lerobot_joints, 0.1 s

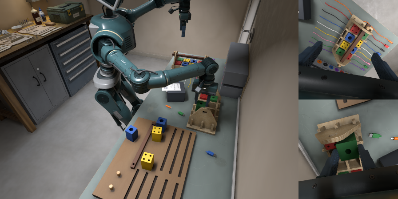R joints 78 55 -71 73 -100 97 127, 532 -405 989, 0 0 -100, -94 34 0, 43. L joints 110 28 -87 88 -72 103 -118, 468 110 1163, 0 0 -100, 0 100 0, 110. Torso joints 426. Base. Camera 322 -1100 1599, -6 76 -65, 100 5 -3
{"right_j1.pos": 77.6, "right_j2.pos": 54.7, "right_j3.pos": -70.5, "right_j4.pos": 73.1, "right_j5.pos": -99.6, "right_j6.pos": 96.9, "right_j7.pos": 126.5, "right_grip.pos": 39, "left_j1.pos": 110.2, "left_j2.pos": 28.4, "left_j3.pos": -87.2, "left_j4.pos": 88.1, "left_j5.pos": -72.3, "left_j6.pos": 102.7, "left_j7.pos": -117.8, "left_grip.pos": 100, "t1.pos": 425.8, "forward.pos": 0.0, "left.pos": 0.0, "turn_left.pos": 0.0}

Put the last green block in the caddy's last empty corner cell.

{"right_j1.pos": 76.7, "right_j2.pos": 55.2, "right_j3.pos": -70.6, "right_j4.pos": 73.2, "right_j5.pos": -99.7, "right_j6.pos": 96.0, "right_j7.pos": 126.1, "right_grip.pos": 30, "left_j1.pos": 110.2, "left_j2.pos": 28.4, "left_j3.pos": -87.2, "left_j4.pos": 88.1, "left_j5.pos": -72.3, "left_j6.pos": 102.7, "left_j7.pos": -117.8, "left_grip.pos": 100, "t1.pos": 425.8, "forward.pos": -0.1, "left.pos": -0.2, "turn_left.pos": 0.0}
